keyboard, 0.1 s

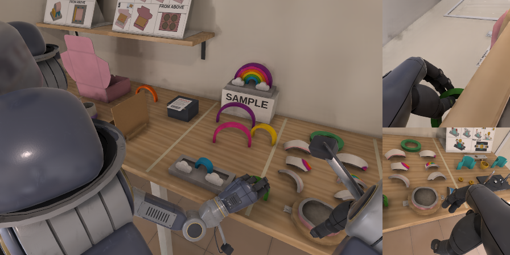R 249 364 243, -15 93 34, 92 0 40, 58, tips 15 10 124, 24 84 126, 6 83 125, -10 40 66, -21 39 60. L 210 521 479, 72 14 68, -46 83 32, 4, tips 16 -38 124, 23 -57 125, 5 -56 125, -10 -43 56, -22 -41 51. Base. Camera 576, 0 55 84, 100 1 0

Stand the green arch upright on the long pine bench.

L> x4 thumb 0 9 5 index 1 -5 2 middle 0 -5 3
